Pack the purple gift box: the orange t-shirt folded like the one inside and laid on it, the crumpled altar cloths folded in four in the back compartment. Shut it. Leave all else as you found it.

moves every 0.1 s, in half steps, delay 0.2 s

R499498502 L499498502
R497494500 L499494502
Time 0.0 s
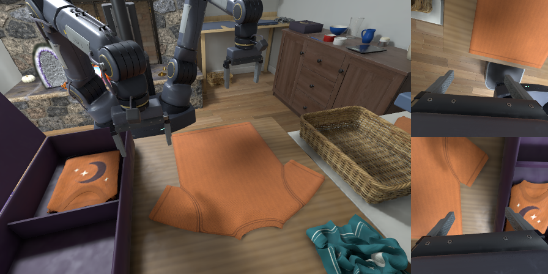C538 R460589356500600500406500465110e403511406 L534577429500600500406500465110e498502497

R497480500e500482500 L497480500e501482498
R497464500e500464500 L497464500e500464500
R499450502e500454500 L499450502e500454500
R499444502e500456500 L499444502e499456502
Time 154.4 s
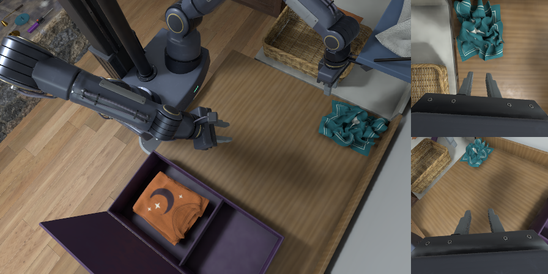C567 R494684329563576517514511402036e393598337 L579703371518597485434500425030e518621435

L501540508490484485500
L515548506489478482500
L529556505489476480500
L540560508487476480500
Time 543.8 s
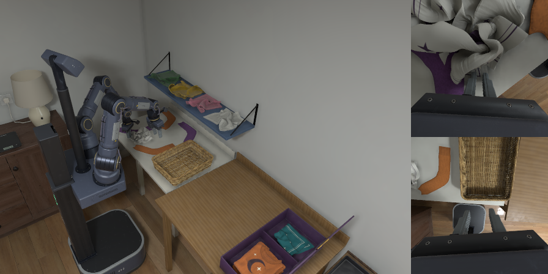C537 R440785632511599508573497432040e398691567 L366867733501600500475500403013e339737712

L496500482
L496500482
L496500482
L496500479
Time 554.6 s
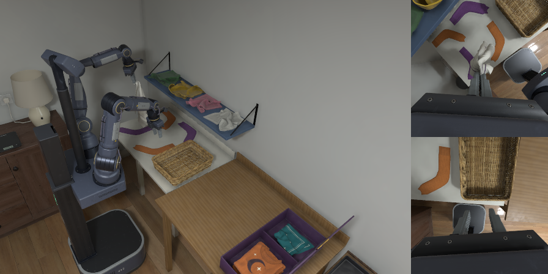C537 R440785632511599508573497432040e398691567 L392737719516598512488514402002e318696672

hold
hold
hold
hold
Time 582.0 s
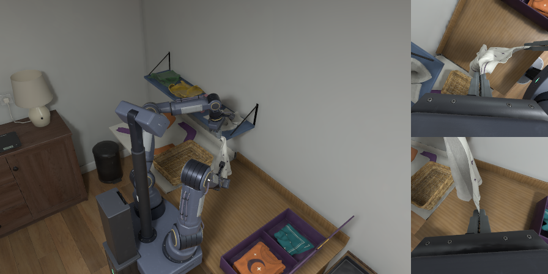C537 R536785534525572565594498466002e502689442 L530745578520598507457516411002e442697560

R506460459474502506500 L478502487500510500500
R507458461475496504500 L477502489502510499500
R508458462475490504500 L476502487502512499500
R510458466478488504500 L476504487500512500500
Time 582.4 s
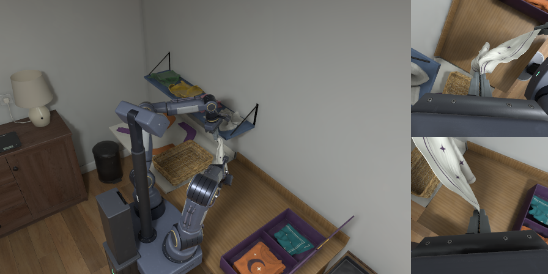C537 R537776525522584550594495467002e507692428 L526746576521598506450516415002e437696559

R510456470478486504500 L476504487500512500500
R507458474480482501500 L476504487500510500500
R507458479480480501500 L475502486500510500500
R506460481481478498500 L476502487500510500500
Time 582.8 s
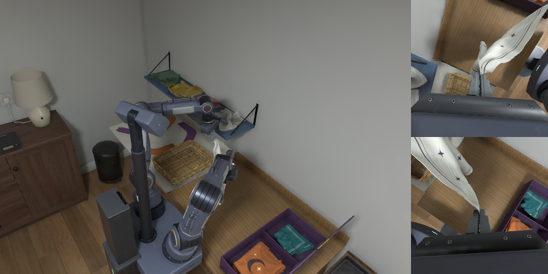C537 R540767519515591539597494478002e509693424 L521747574521598505443516419002e432695557

R506462486483474497500 L476504487501512502500
R504464487486474498500 L476504487500512500500
R505466488487474497500 L478502487500510500500
R502468490489474496500 L478502487502510499500
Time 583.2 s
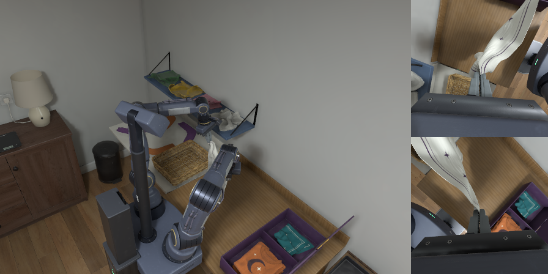C537 R541759516509595529600491497002e509692426 L517748571521598503437516424002e427695555

R501472493490474494500 L478504487502510499500
R499474494493474495500 L476504487500510500500
R500478496493474495500 L476502487500510500500
R500478496493474495500 L479502488500510500500
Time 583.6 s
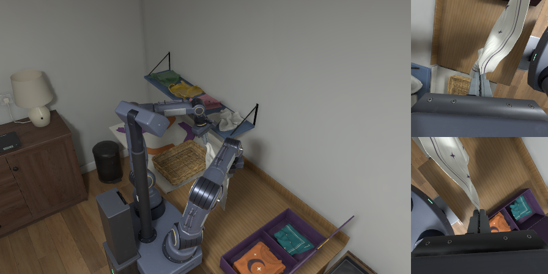C537 R542753515508597524598488516002e508692428 L512749569522598502432517429002e422694553

R498480496494476496500 L479502488500508500500
R496482497496476496500 L479502488500508500500
R496484497497474495500 L479502488500508500500
R496488496500474496500 L481502489500508500500
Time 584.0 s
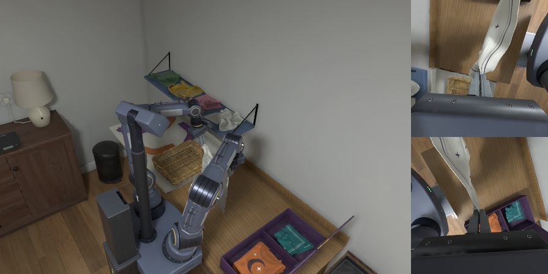C537 R542749514506598521593487534002e508691430 L508750567522598501427517433002e418694550

R496488497500476496500 L484502490500508500500
R496488497500478496500 L484502490500506500500
R495490498498478496500 L485502492500506500500
R495492498499480498500 L485502492502506499500
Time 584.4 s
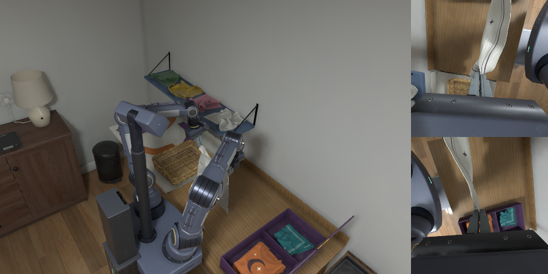C537 R541747514506597522585484550002e508692429 L505751565522598500424517437002e415694548

R496492500499484498500 L487500493502504499500
R497494499501490497500 L490500494500502500500
hold
hold
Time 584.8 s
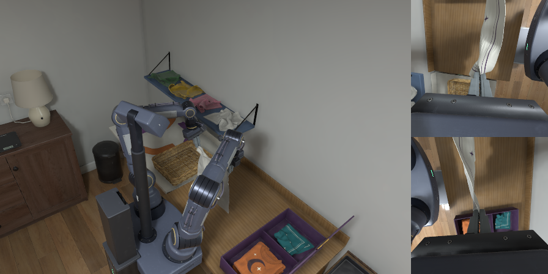C537 R541745514505598522578483560002e508692429 L502751564523597500422518440002e413694546

hold
hold
hold
hold
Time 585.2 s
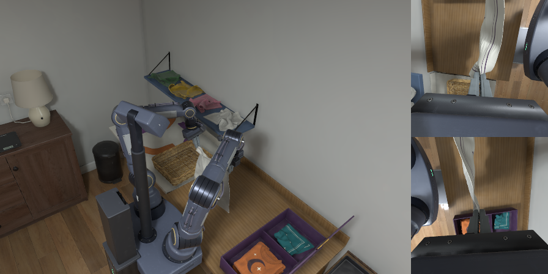C537 R541745514505597522578483560002e508692429 L502751564522598499422517440002e413694546

hold
hold
hold
hold
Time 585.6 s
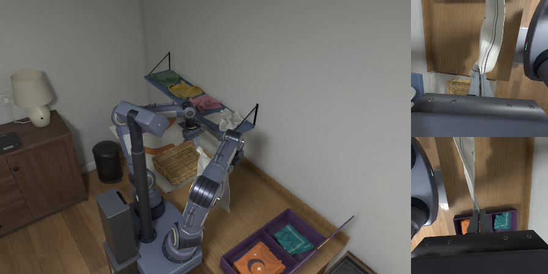C537 R541745514505597522578483560002e508692429 L502751564522597499422517440002e413694546

hold
hold
hold
hold
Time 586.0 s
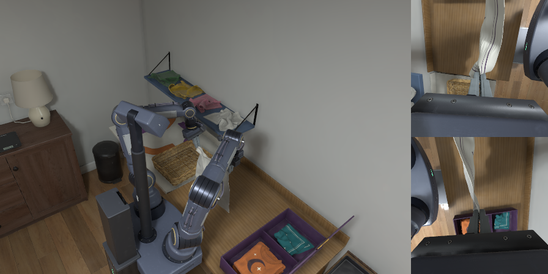C537 R541745514505597522578483560002e508692429 L502751564522597499422517440002e413694546

hold
R499506498e498508501 L499506498e500508500
R499520498e498522501 L499520498e500522500
R496536497e500536500 L497536499e500536500
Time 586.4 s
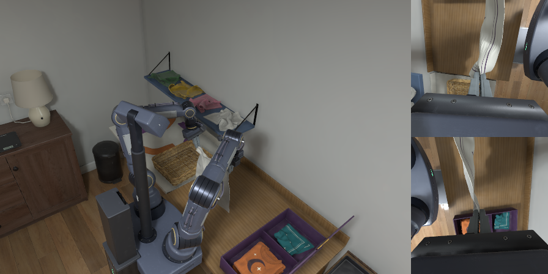C537 R541746514505597522578483560002e508692429 L502752564522597499422517440002e413694546

R498548496e502542499 L497546499e500542500
R499552498e502542499 L499552498e500542500
R499548498e501542502 L499548498e500542500
R497542499e500542500 L499540498e500542500
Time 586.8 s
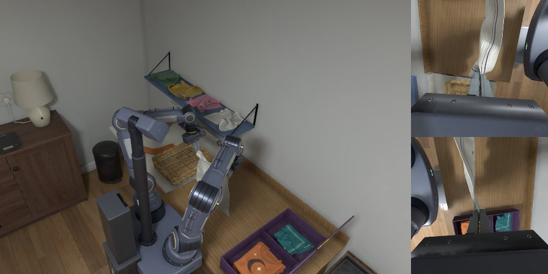C537 R541755514505597522578483560002e508700429 L502761564522598499422517440002e413703546

R497538499e500542500 L497538499e500544500
R499538498e500542500 L499540498e500542500
R499540498e500542500 L499540498e500542500
R498544496e500544500 L498542496e500544500
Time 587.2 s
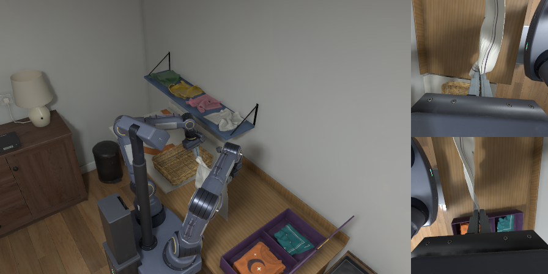C537 R541764514505597522578482560002e508709429 L502770564522597499422517440002e413711546

R497540499e500542500 L499540498e500542500
R497534499e501542502 L497534499e500542500
R499522498e499536503 L497522499e500536500
Re498520501
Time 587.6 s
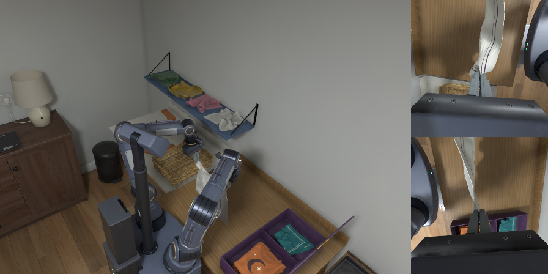C537 R541773514505597522578483560002e508718429 L502779564522598499422517440002e413720547

hold
hold
hold
hold
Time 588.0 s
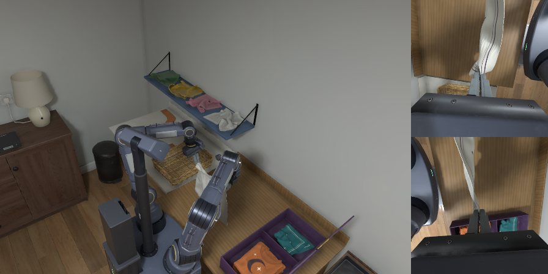C537 R541774514505597522578483560002e508720429 L502780564522597499422517440002e413723546

L499500498
hold
R500502496 L497500499
R502504495 L496500502
R502506495 L495500503
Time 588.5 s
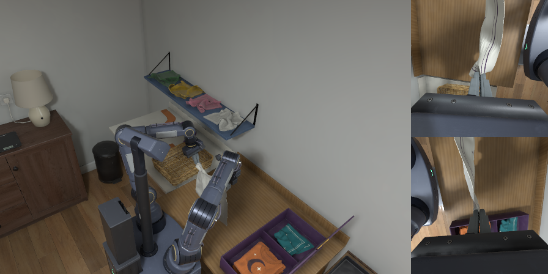C537 R541774514505597522578483560002e508720429 L502780564522597499422517440002e413723546

R502506495 L496498504
R503506492 L496498504
R503506492 L495500503
R503506492 L495500503
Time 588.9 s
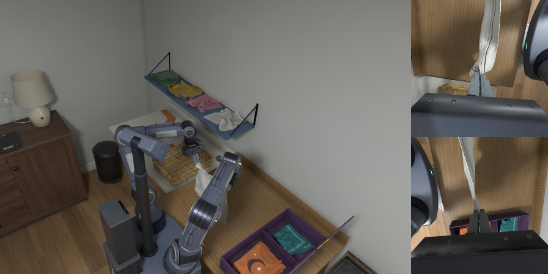C537 R542775513505597522578483560002e508721428 L502780565522597499422517440002e413723546

R501506493 L495500503
R502504495 L495500503
R500504496 L496500502
R501502497498498501500
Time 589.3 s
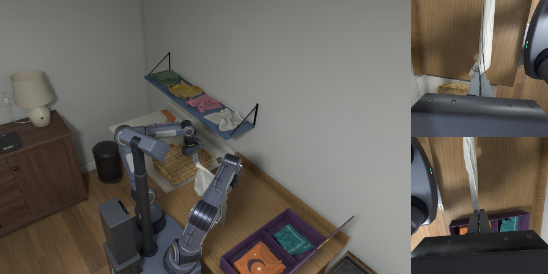C537 R542777512505597522578483560002e509721427 L501780566522597499422517440002e412723546

R499500498
L497498499
hold
hold
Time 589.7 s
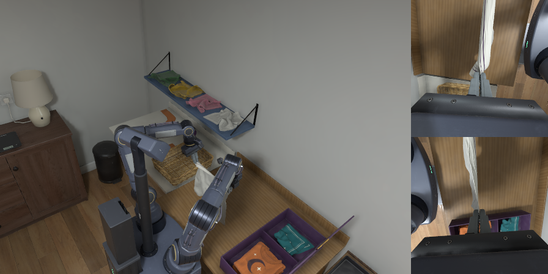C537 R543777512504598521578483560002e508721428 L501780566522597499422517440002e412723546

hold
hold
hold
hold
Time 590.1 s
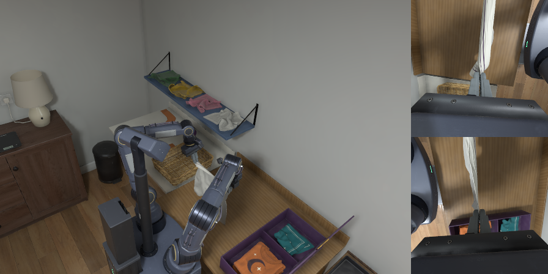C537 R543777512504598521578483561002e508721428 L501780566522597499422517440002e412723546

hold
hold
hold
hold
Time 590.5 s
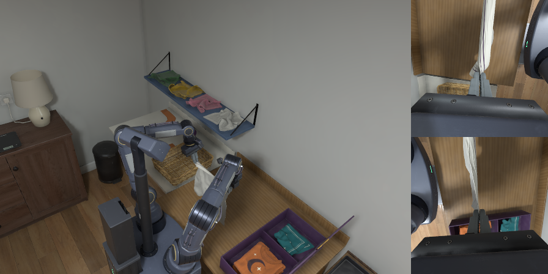C537 R543777512504598521578483561002e508721428 L501780566522597499422517440002e412723546

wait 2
R499508498 L499508498
R499518498501500497500 L500518500503502501500
R500526500 L500526500
R501526502 L503526501
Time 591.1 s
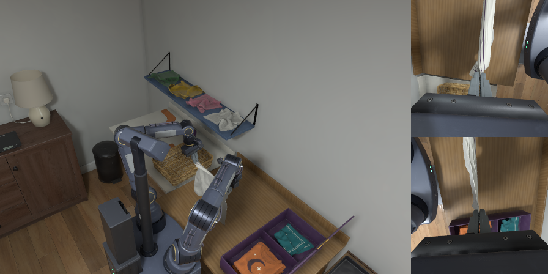C537 R543779512505598521578483561002e508721427 L501781566522598499422517440002e412723546

R504528503 L504528503
R504530503 L504530504
R506530504 L504532504
R508530507 L508530507
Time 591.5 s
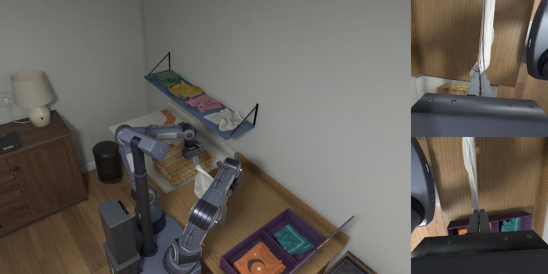C537 R543785512505598521578483560002e508721429 L502787567522598500422517441002e414723547

R513530509502502499500 L513528509
R517530512 L517528512
R521528516 L521528516
R525528519 L526528521
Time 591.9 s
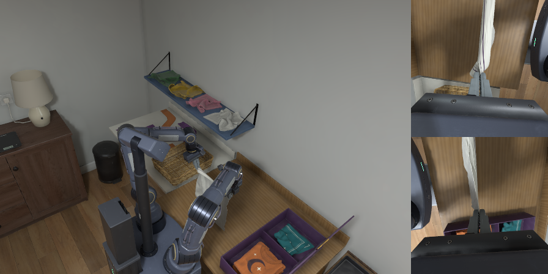C537 R546791514506597522578482560002e508720433 L504794569522598500421517441002e417723550

R528528520 L527528522
R528528520 L526528521
R526528521 L525530519
R525528519 L525530519
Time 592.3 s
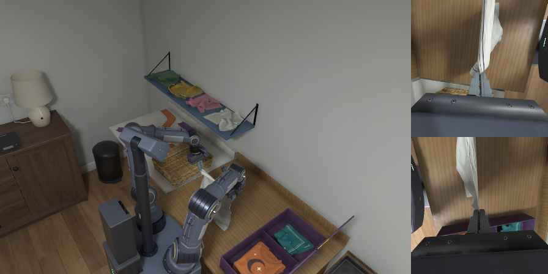C537 R551798518506597522578482560002e508719443 L510800573522598500421517441002e424724555

R524528517 L524528517
R522528518 L521528516
R522528518 L521528516
R521528516 L522528518
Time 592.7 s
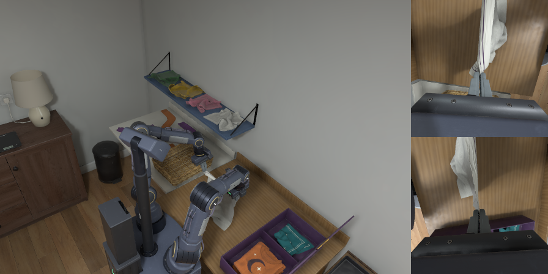C537 R557804523506597522578482560002e510720452 L515807577522598500421517441002e431725559

R521526514 L521526516
R521524514 L519524515
R519522515 L519522515
R518522513 L519522515
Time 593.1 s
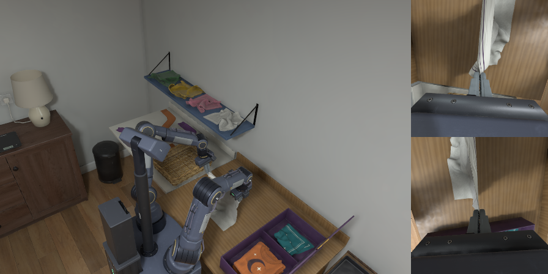C537 R562810526506597522578482560002e513721459 L520813581522598500421517441002e437727563

R517522512 L517520512
R514520511e508508530 L514518511
R513516509 L513516509
R511512508 L511514508
